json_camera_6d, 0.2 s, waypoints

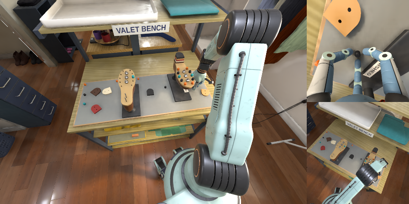R 305 -118 828, 0 53 85, -98 15 -10, 29, tips 0 -23 147, 20 11 147, -19 11 147. Base. Camera 661, 0 -54 -84
{"arm": {"position": [0.305, -0.118, 0.828], "rotation": [0.182, 0.831, -0.526, -0.983, 0.154, -0.097], "gripper": 0.029, "thumb": [0.000, -0.023, 0.147], "index": [0.020, 0.011, 0.147], "middle": [-0.019, 0.011, 0.147]}, "base": [0.000, 0.000, 0.000]}

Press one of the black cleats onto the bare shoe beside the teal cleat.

{"arm": {"position": [0.305, -0.116, 0.830], "rotation": [0.182, 0.831, -0.525, -0.983, 0.154, -0.097], "gripper": 0.019, "thumb": [0.000, -0.018, 0.147], "index": [0.014, 0.008, 0.147], "middle": [-0.014, 0.008, 0.147]}, "base": [0.000, 0.000, 0.000]}
